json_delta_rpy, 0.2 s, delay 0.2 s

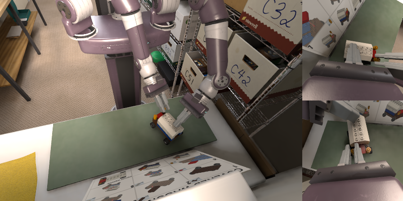R 428 84 100, 68 24 -69, 33 -94 -1, 15. L 524 99 120, 23 -66 -71, -95 -33 0, 0. Base. Camera 772 -114 645, -58 22 -79, 30 95 5

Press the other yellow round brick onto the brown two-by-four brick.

{"right": {"grip": 0.00}}
